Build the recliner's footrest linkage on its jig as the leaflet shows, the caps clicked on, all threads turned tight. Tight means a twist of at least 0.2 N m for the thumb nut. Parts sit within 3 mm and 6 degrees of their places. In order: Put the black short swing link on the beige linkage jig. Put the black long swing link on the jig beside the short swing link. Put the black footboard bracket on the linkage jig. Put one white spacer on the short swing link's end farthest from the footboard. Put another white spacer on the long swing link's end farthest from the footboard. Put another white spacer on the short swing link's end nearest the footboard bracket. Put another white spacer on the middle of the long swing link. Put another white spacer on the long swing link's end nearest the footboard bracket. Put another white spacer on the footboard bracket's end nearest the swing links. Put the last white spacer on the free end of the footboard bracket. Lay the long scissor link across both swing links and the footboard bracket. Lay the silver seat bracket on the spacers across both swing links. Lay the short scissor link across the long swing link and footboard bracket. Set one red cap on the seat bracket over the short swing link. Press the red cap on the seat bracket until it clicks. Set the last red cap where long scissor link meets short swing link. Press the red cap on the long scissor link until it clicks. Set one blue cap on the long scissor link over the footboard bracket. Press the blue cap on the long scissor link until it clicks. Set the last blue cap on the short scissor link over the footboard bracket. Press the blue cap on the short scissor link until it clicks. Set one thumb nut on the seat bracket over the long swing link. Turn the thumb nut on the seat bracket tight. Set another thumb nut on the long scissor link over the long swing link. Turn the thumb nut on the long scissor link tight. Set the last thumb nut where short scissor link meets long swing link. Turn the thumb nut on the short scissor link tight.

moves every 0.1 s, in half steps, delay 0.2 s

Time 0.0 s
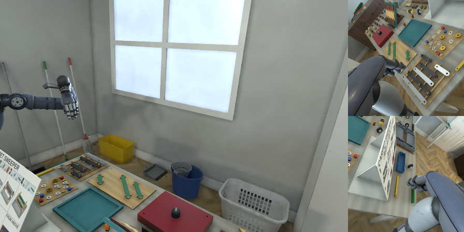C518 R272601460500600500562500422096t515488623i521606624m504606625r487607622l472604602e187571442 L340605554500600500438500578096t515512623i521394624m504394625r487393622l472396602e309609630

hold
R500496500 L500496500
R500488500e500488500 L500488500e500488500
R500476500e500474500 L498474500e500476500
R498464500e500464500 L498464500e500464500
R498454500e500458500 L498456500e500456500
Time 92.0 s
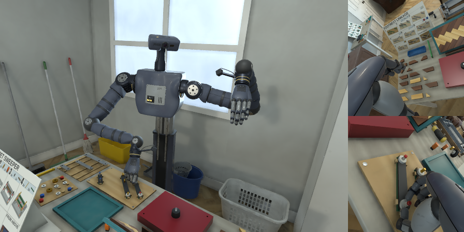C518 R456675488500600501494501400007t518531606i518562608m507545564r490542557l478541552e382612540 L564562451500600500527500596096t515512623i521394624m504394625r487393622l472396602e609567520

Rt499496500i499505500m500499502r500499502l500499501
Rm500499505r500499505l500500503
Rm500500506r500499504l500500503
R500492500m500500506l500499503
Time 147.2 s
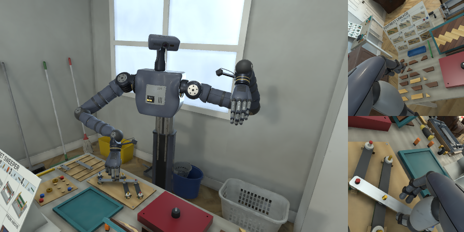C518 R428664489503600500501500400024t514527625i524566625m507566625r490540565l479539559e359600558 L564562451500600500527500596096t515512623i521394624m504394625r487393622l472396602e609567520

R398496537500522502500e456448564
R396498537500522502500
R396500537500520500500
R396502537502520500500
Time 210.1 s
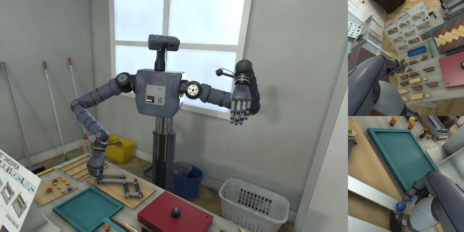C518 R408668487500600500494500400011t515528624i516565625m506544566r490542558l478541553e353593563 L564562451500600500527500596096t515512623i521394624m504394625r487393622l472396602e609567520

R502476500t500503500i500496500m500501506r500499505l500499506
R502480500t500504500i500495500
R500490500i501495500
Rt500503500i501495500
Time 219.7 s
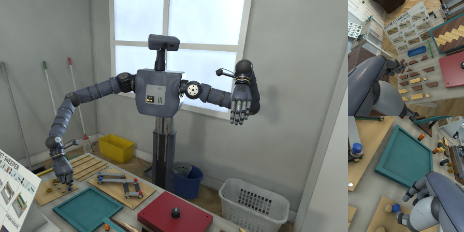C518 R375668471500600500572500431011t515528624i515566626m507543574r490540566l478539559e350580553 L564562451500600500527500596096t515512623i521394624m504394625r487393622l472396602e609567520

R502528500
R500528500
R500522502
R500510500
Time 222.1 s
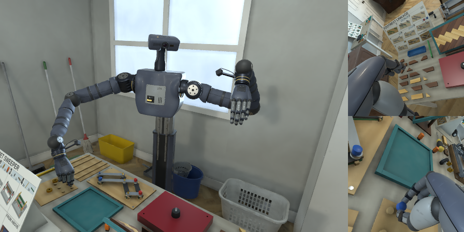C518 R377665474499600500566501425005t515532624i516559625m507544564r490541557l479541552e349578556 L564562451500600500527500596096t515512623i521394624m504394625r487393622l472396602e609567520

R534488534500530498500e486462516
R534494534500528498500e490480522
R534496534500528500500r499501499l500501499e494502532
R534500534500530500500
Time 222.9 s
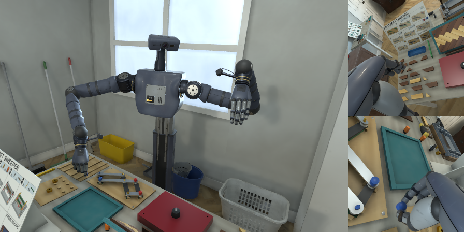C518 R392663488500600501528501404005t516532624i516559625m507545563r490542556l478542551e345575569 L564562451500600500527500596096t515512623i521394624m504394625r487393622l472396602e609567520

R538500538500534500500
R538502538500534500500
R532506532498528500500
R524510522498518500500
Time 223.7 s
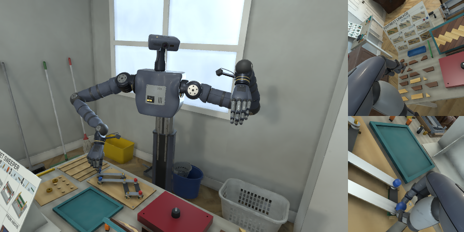C518 R403664500500600500494500400005t516532624i516559625m507545563r490542556l478542551e348585575 L564562451500600500527500596096t515512623i521394624m504394625r487393622l472396602e609567520

hold
hold
hold
R500502500
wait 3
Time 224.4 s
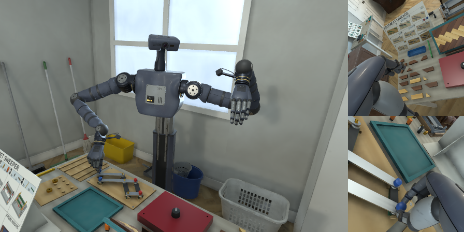C518 R403665500500600500495500400005t516532624i516559625m507545563r490542556l478542551e348585575 L564562451500600500527500596096t515512623i521394624m504394625r487393622l472396602e609567520

R498502500
R498506500500502502500
R498508500
R500508500500500500500
R500508500
R500506500
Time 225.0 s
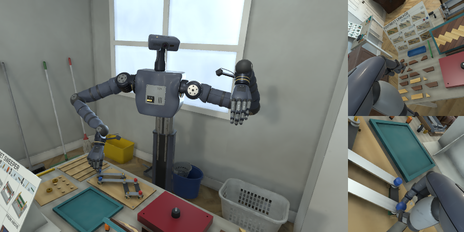C518 R403666500499600500494500400005t516532624i516559625m507545563r490542556l478542551e349586575 L564562451500600500527500596096t515512623i521394624m504394625r487393622l472396602e609567520

R500504500
hold
hold
hold
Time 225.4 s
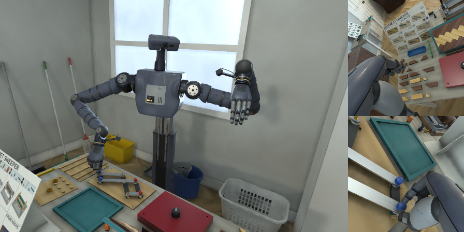C518 R403667500499600500494500400005t516532624i516559625m507545563r490542556l478542551e349587574 L564562451500600500527500596096t515512623i521394624m504394625r487393622l472396602e609567520

R500502500t500506498i501494498
R498504500t500499500i500499500
R498504500t500499500i500502500
Rt500498500i499503500
Rt500498500i500503500
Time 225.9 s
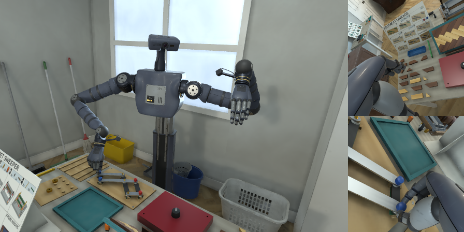C518 R403668500499600500494500400008t516530624i516560626m507545563r490542556l478542551e349587574 L564562451500600500527500596096t515512623i521394624m504394625r487393622l472396602e609567520

Rt500498500
Rt500499500i500503500m500500502r500498502l500499501
R502498500m500500504r500498506l501498505
R502486500m499500505r500499505l500498504
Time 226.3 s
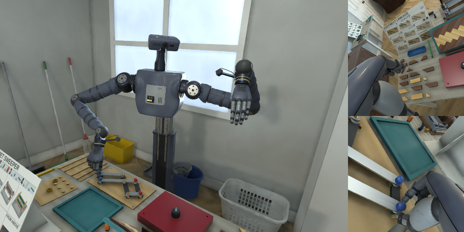C518 R403668500499600500494500400011t515528624i516563626m507545563r490542556l478542551e349587574 L564562451500600500527500596096t515512623i521394624m504394625r487393622l472396602e609567520

R502476500t500503500i500495500m499499509r500500508l501498507e494486498
R500480502t500504500i500495500e492484500
R500490502i500494500
Rt499503501i500495500
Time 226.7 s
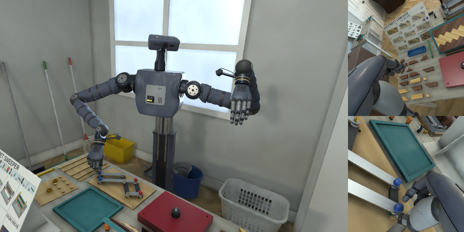C518 R403664501499600500494500400006t515531624i516561626m506544573r490540566l479539559e348585574 L564562451500600500527500596096t515512623i521394624m504394625r487393622l472396602e609567520

R500502500t499503501
Rt500504500
R500504500t500503499i500497499
R500504500t501507498i501493498m500500499r500500499l500501499
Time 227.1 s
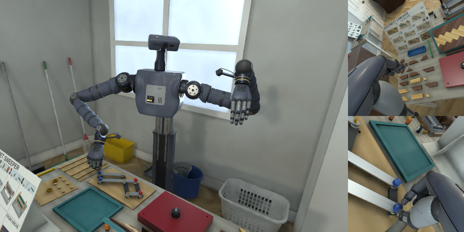C518 R403664501499600500494500400001t515534625i516557626m506544574r490540566l479539559e348585574 L564562451500600500527500596096t515512623i521394624m504394625r487393622l472396602e609567520

R500506500t500502500i500501500m500500501r501500500l500501500
R500510500i500502501m500500501r501500500l500500501
R500514500i499504501r500500501
R500516502i500503501
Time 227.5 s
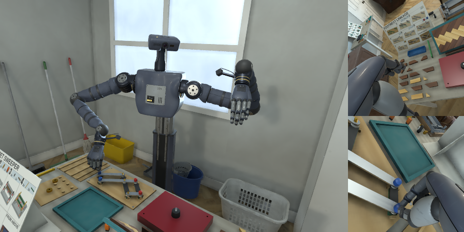C518 R403665500499600500494500400000t515538624i516555625m506544574r491540566l479539559e348585574 L564562451500600500527500596096t515512623i521394624m504394625r487393622l472396602e609567520

R498518502i499503501
hold
Ri499504501
hold
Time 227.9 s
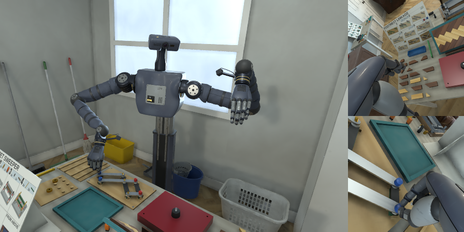C518 R403666500500600499494499400000t515538624i516555625m506544575r490540567l479539560e348586574 L565562451500600500527500596096t515512623i521394624m504394625r487393622l472396602e609567520

Rt501499501
Rt501496501i499507501
R498508502i499508501
R498502502t501493501i499510501
R498496500t501487501i499512500
R498492500t501486500i500505499
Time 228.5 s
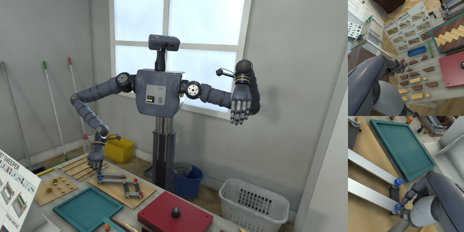C518 R403666500499600500494500400002t515536624i515562626m506544575r490540567l479539560e348586574 L564562451500600500527500596096t515512623i521394624m504394625r487393622l472396602e609567520

R500492500t500492500i500501500
R500494502t499500500i500498500
R500500500t499503500
R500506500t500504500
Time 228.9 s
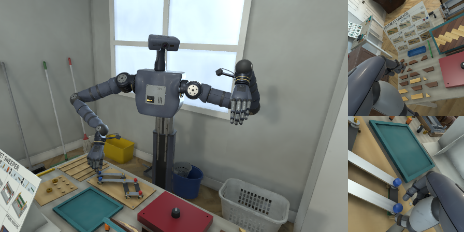C518 R403664501499600500494500400016t515524625i515567626m506544575r490540567l479539560e348585574 L564562451500600500527500596096t515512623i521394624m504394625r487393622l472396602e609567520

R500512500i500499500
R500514500
R500514500
R500510500
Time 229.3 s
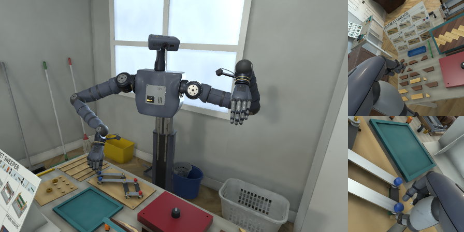C518 R403667500499600500494500400012t515528625i515566626m506544575r490540567l479539560e349586574 L564562451500600500527500596096t515512623i521394624m504394625r487393622l472396602e609567520

hold
hold
Rt500505500i500495500
Ri500494500
Rt500506500i500493500
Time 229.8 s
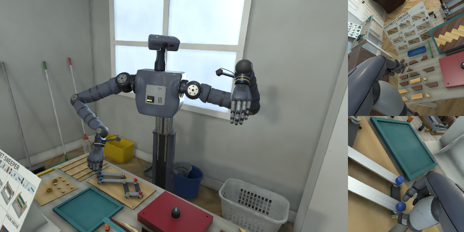C518 R403668500499600500494500400010t515529625i515565626m506544575r490540567l479539560e349587574 L564562451500600500527500596096t515512623i521394624m504394625r487393622l472396602e609567520

Rt500501500i501493500
Rt500505499i501496499r500500499
R500502500t501510497i502491497m500500498r500500498l500500498
Rt501515495i502488495m500500497r500500497l501500497
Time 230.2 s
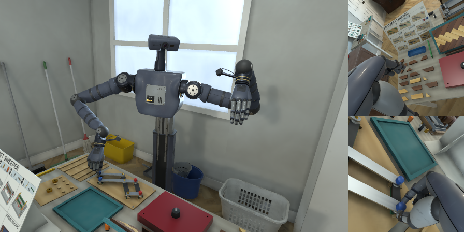C518 R403668500499600500494500400006t515531625i516560627m506544575r490540566l479539560e349587574 L564562451500600500527500596096t515512623i521394624m504394625r487393622l472396602e609567520

Rt502515495i502487495m500500497r500500497
Rt501514495m500500497r500500497l501501497
Rm500500497r500500497
Rm500500497r500500497l500500498
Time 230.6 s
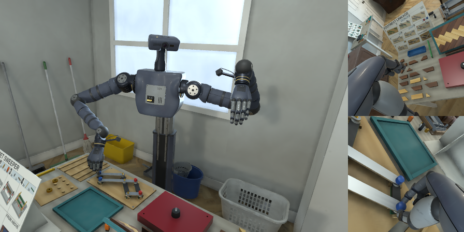C518 R403668500499600500494500400004t515533624i516559626m506544570r490540562l479540556e349587574 L564562451500600500527500596096t515512623i521394624m504394625r487393622l472396602e609567520

Rm500500497r500500497l500500498
hold
Rt502513496m500500497r500501497l500501498
hold
R502498500m500500497l500501498
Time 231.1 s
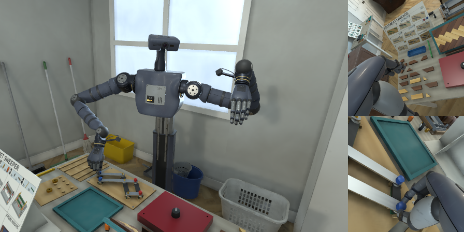C518 R403668500499600500494500400004t515533624i516559626m506544567r490540559l479540553e349587574 L564562451500600500527500596096t515512623i521394624m504394625r487393622l472396602e609567520

Rm500500497r499501499
hold
hold
R500496498m500501499r500501499l500501499
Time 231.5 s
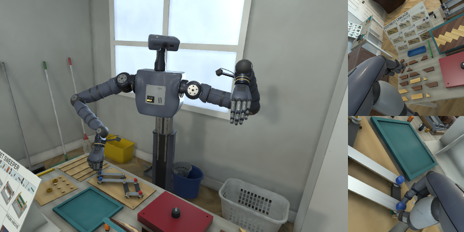C518 R403668501499600500494500400004t515533624i516559626m506544563r490541557l478541552e349587574 L564562451500600500527500596096t515512623i521394624m504394625r487393622l472396602e609567520

R500494498
R500494500
hold
hold
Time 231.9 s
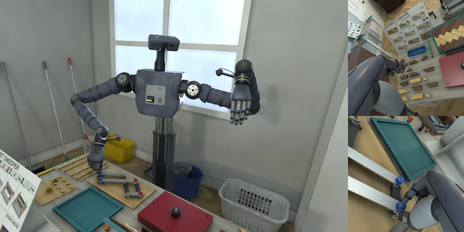C518 R403667500500600500494500400005t516533624i516560626m506545563r490542556l478542551e349587574 L564562451500600500527500596096t515512623i521394624m504394625r487393622l472396602e609567520

hold
R500502500t502522492i503478491m500499501r500501501l501500501
R500504500t502521493i503479492r500500501l500500501
Rt501507498i502493498m500500501r499500500
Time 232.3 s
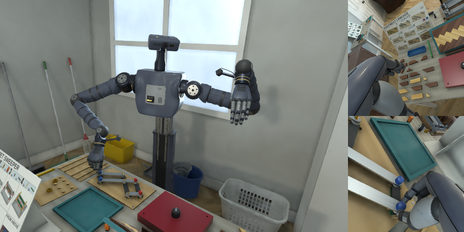C518 R403668500499600500494500400004t516533624i515559625m506545563r490542556l478542551e349587574 L564562451500600500527500596096t515512623i521394624m504394625r487393622l472396602e609567520

Rt500499500i500502500m500501499r500500499l500500499
Rt500498500i500503500m500501499r500500499
Rt500497500i500504500
Rt500497500i500504500
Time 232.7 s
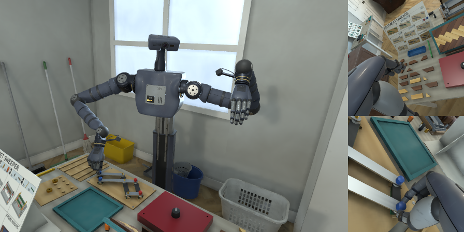C518 R403668500499600500494500400008t515530624i516561626m506545563r490542556l478542551e349587574 L564562451500600500527500596096t515512623i521394624m504394625r487393622l472396602e609567520

hold
Rt500499500m500500502r500499502l500499501
Rm500498506r500499504l501498504
R500492500i499500500m500500506l501497504
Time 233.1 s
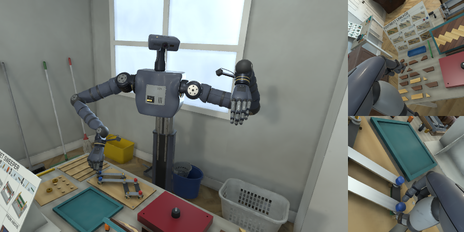C518 R403668500499600500494500400012t515528624i516565626m506545563r490542556l478542551e349587574 L564562451500600500527500596096t515512623i521394624m504394625r487393622l472396602e609567520

R500484500m500500505r500499507l501499505
R500478500m500501504r500499505
R500476502r500499504l500500502
R500484502m500500502r500500502l500500502
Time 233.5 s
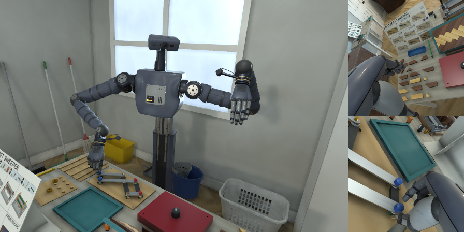C518 R403664500499600500494500400012t515528624i515566626m507545570r490540564l479540557e348586574 L564562451500600500527500596096t515512623i521394624m504394625r487393622l472396602e609567520

Rm500500502
Rr500500501l500500502
hold
Rm500499501
Rt500496501i500506501m499499505
R500500500t499484502i500519502m499504523l501500500
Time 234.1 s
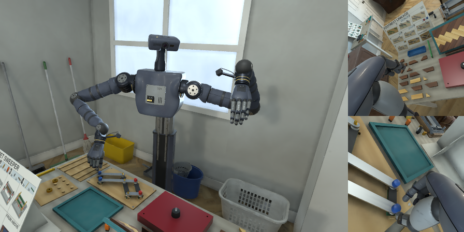C518 R403663501499600500494500400012t515528624i515565626m507544573r490540566l478539559e348585575 L564562451500600500527500596096t515512623i521394624m504394625r487393622l472396602e609567520

Rt500470501i505531501m497527544
Rt500468498i505531497m498550544
Rt500476496i506521496m500555526
Ri505510497m503533507
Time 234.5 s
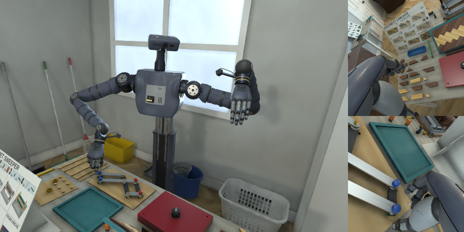C518 R403663500499600500494500400067t515500626i519596627m503568618r490540566l479539559e348585575 L564562451500600500527500596096t515512623i521394624m504394625r487393622l472396602e609567520

Rm502517500
hold
Rm501504500
R496498496t500514501i501493500m501489500
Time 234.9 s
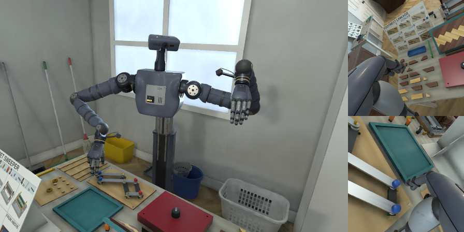C518 R403663500499600500494500400096t515488623i523603625m506606625r490540566l479539559e348585575 L564562451500600500527500596096t515512623i521394624m504394625r487393622l472396602e609567520

R488494492t500518502i500489500
R476494486500504500500t500516501m500488500
R462498476500508500500t500513500i500490499m500488500
R448500468500512500500t500512500i500488500m500488500
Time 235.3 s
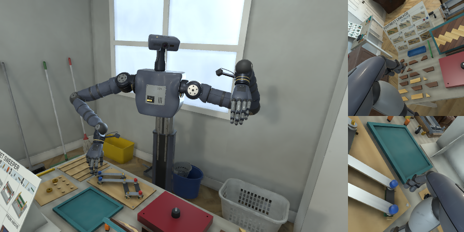C518 R400662498499600500492500400071t515506625i523592625m507593625r490540566l479539559e347583575 L564562451500600500527500596096t515512623i521394624m504394625r487393622l472396602e609567520

R438502460500514500500t500513500i500487500m500488500e496488490
R432502455500516500500t500511500i500487500m500488500e496488486
R430502453500518500500t500508500i500489500m500488500e498492486
R430502453500520500500t501502500i500498500m500498500e500496486
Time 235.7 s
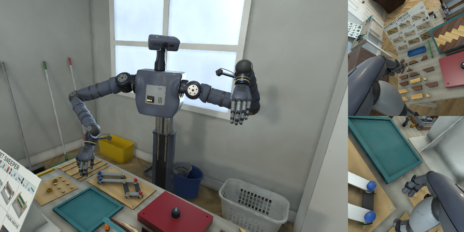C518 R386662489500600500481500402040t515520624i523575625m507577625r490540566l479539559e347581573 L564562451500600500527500596096t515512623i521394624m504394625r487393622l472396602e609567520

R428502453498520500500t502514497i499493499m499493498r500501498l500500498e502500482
R428502453498518500500t500501500i500499500m500498500r500501500l500499500
R428500455500518502500t501512497i500492499m500492498r500500499l500500499
R430502455500518502500t499495501i501500501m500500501r500500501l500500501
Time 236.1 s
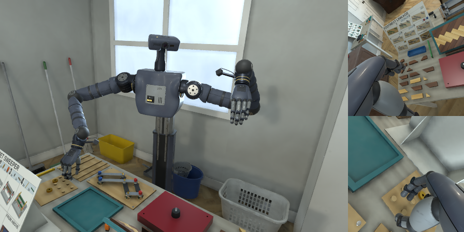C518 R370663479500600500467500406027t516528624i523570625m506570625r490541565l479539559e347581569 L564562451500600500527500596096t515512623i521394624m504394625r487393622l472396602e609567520

R432504455500518500500
R438508460498516500500m500502501r500500501
R448512466498514502500i500501500
R462516476500510502500
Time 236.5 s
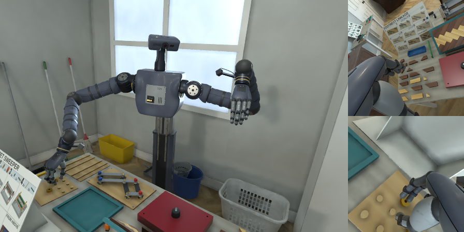C518 R357664470500600500456500410030t515525624i524569626m506570625r490540566l479539559e348582564 L564562451500600500527500596096t515512623i521394624m504394625r487393622l472396602e609567520

R480520486
R490516496500502500500
R498508500
hold
